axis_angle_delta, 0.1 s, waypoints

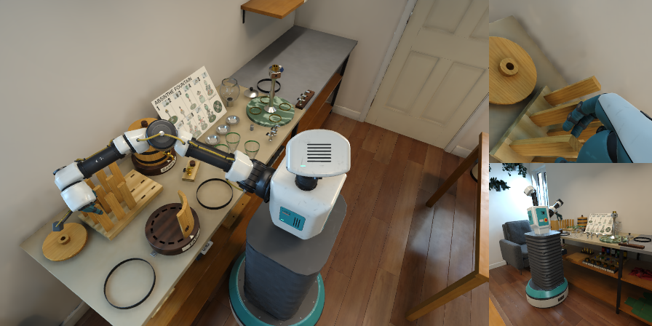R 392 -658 966, -29 7 -95, -1 -100 -7, 34, tips 15 23 124, 23 72 125, 6 71 125, -10 40 66, -22 39 60. Base. Camera 608 90 1857, -59 -33 -74, -51 86 3

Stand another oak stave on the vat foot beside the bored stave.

position: 0.0 0.0 0.0; rotation: -0.29 0.53 0.79 0.7; gripper: 2.8; thumb: 0.1 0.6 0.0; index: -0.1 -0.5 0.0; middle: -0.1 -0.6 0.0; little: 0.0 0.0 -0.1
base: 0.0 0.0 0.0
